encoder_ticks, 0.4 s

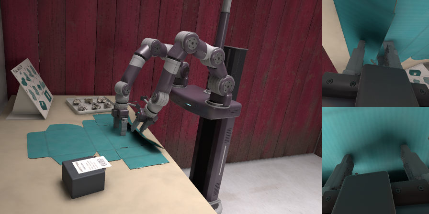R joints -19 50 18 79 0 33 20, 496 -40 15, 1 0 -100, -1 -100 0, 94. L joints -3 33 24 108 92 27 -2, 445 65 57, 21 -47 -86, 97 -4 26, 40. Torso joints 671. Base. Camera 973 1092 551, -51 -80 -30, -86 50 11
1833,2613,2254,2947,2045,2420,2274,94,2012,2426,2326,3279,3099,2358,2029,40,671,0,0,2048

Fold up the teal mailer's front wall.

1836,2598,2260,2963,2053,2415,2264,94,2015,2265,2325,3432,3085,2350,2041,40,670,0,0,2048
